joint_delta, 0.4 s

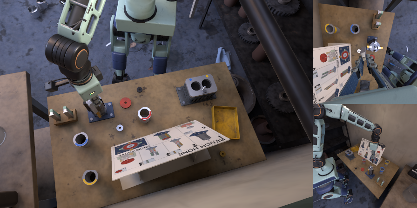R joints -2 22 -19 96 8 63 31, 508 -110 1090, 0 0 -100, -77 -64 0, 11. Torso joints 403. Base. Camera 755 71 1765, -35 4 -94, -7 100 7

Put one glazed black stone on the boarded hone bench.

R542615552453513423341489 B500500500
